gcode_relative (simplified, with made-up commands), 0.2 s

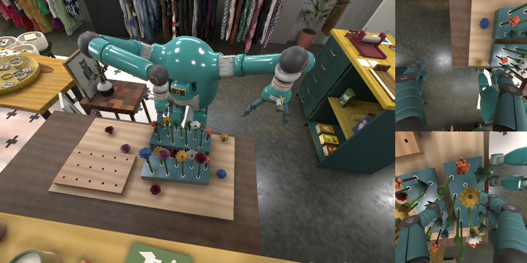R 419 -10 197, 0 1 -100, -100 6 0, 60, tips 0 -38 145, 12 39 148, -12 38 148. L 425 395 324, 0 0 -100, 0 -100 0, 126, tips 0 75 145, 12 -74 147, -12 -74 147. Base. Camera 934 208 823, -61 -8 -79, -19 98 5

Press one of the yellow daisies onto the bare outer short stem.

T1 G91 G1 X-11.7 Y0.4 Z-8.1 A0.0 B0.0 C0.0 S52.8
T1 M100 (thumb) 0.0 5.3 0.0
T1 M100 (index) 0.0 -2.8 -1.0
T1 M100 (middle) 0.0 -4.5 -0.8
